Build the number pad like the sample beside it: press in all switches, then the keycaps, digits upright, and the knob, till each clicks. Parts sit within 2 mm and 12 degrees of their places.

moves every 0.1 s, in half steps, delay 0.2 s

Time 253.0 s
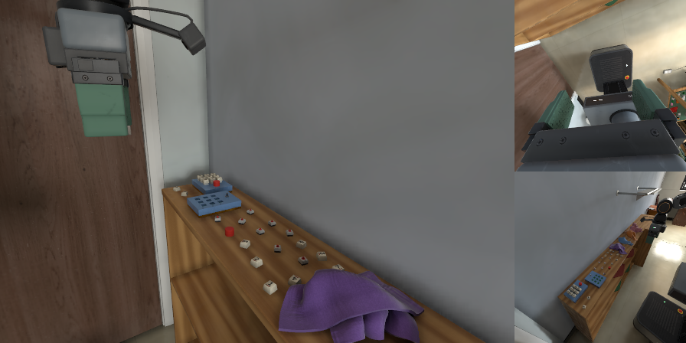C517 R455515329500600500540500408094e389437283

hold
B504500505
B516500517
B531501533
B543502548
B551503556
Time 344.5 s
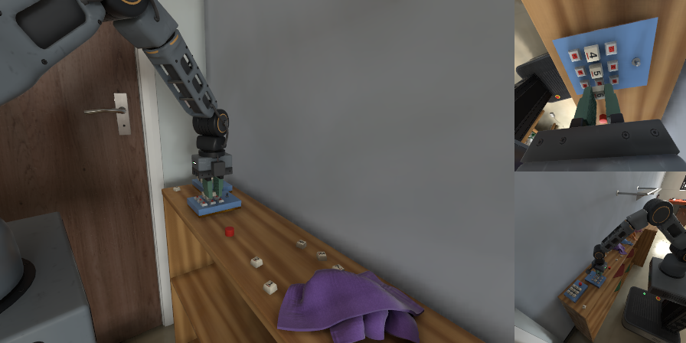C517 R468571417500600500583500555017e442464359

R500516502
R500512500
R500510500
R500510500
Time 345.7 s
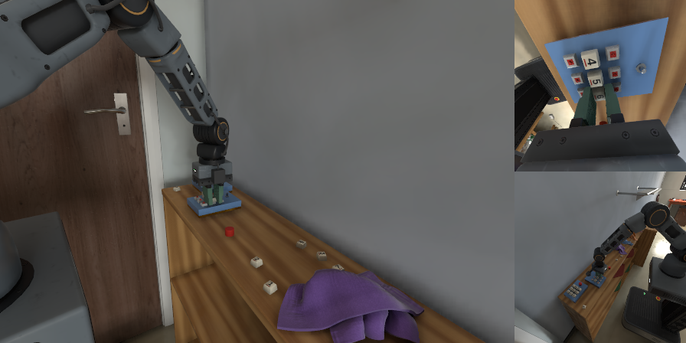C517 R468576417499600500583500555018e443467362

R500522500
R500512500
R500502500499500498510
R500500500500500498504
R500500500500500500500
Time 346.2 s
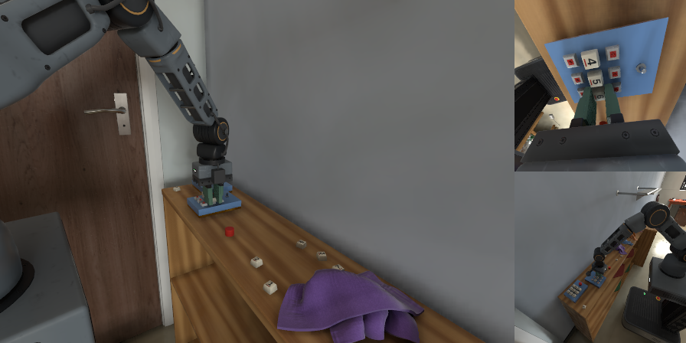C517 R468576417500600500583500555017e442467361

hold
hold
hold
R502498500
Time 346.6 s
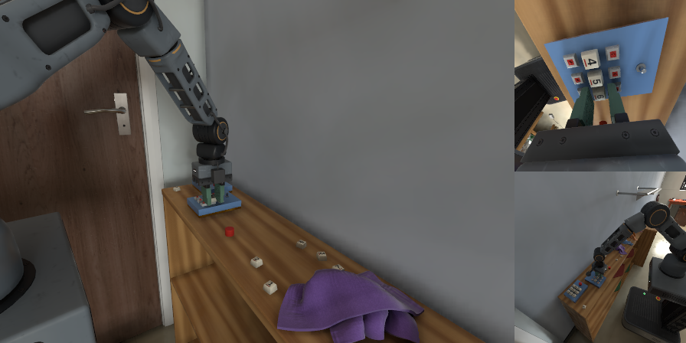C517 R468576417500600500583500555022e442467361

R500484500
R502470499500504500505
R513466489500514500500
R531470474500530500500
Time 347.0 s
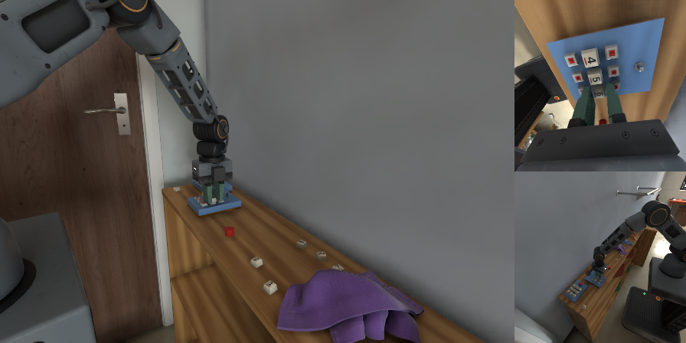C517 R468573418500600500584500555021e442466361

R556474453500552500500
R576480438500572500500
R584488431500580500500
R584492431500580500500
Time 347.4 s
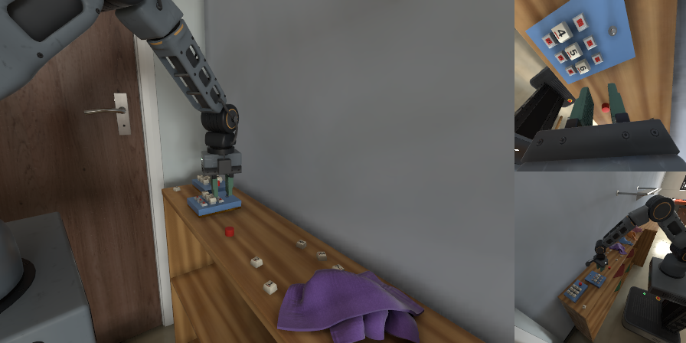C517 R477567410500600500596500527026e444462355

R584494429500580500500
R584496429500580500500
R584498431500582500500
R583500433498580500500
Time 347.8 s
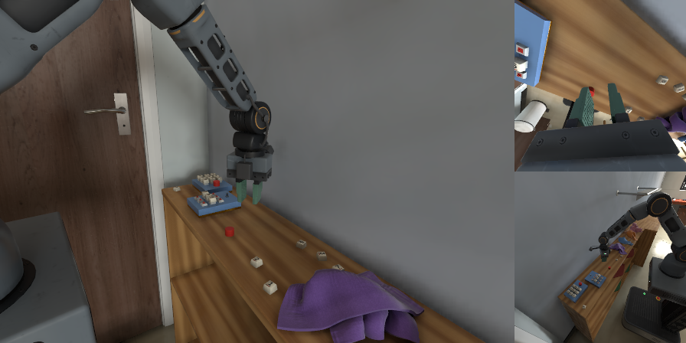C517 R496565394500600500594500465026e452459347

R584504431498580500500
R586506430500582500500
R584510431500580500500
R579516434500576500500
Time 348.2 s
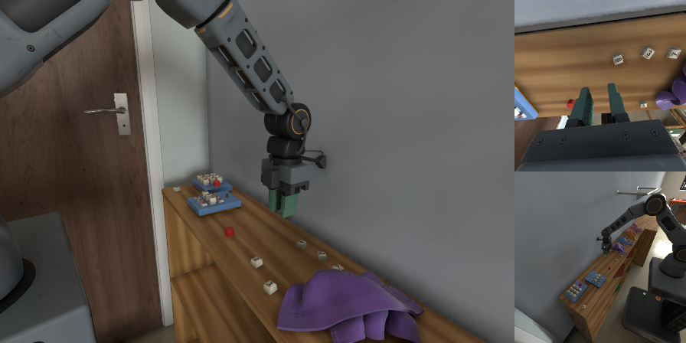C517 R515565379500600500555500416026e461461340

R556518453500554500500
R533516473499532498500
R512510491499514498500
hold
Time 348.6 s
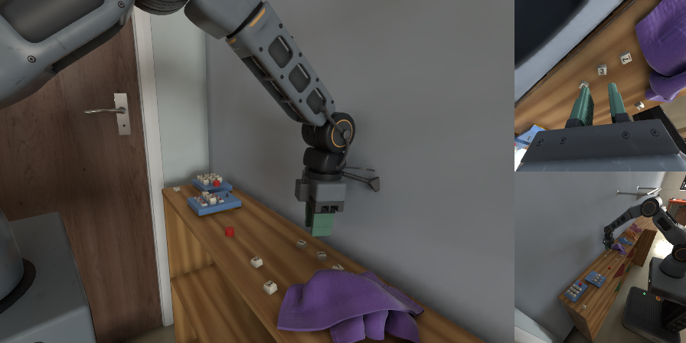C517 R530569367499600500509500400026e470467335

R500500500
hold
R500502500
R500508500
R500518500
R500530500
